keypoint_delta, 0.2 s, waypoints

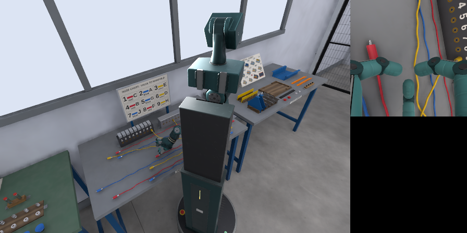R -198 970 880, -64 67 37, 19 -33 93, 22, tips 0 -19 136, 16 9 137, -17 10 136. Base. Camera 1030, -5 62 79, 100 8 0

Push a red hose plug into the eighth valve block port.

R509496503501510469488508479t500499499i500501500m500500500 B500500500
